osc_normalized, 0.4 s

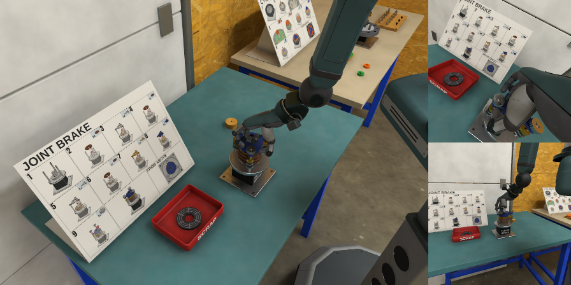R 162 484 155, -24 18 -95, 60 80 0, 25, tips 14 19 107, 17 75 108, 6 43 70. Base. Camera -464 643 790, 73 -7 -69, -10 -100 0

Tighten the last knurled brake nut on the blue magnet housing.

[-0.002, -0.003, 0.075, 0.000, 0.000, 0.000, 0.49, 0.007, 0.001, 0.000, 0.000, 0.000, 0.000, 0.000, 0.001, 0.008, 0.000, 0.000, 0.000]
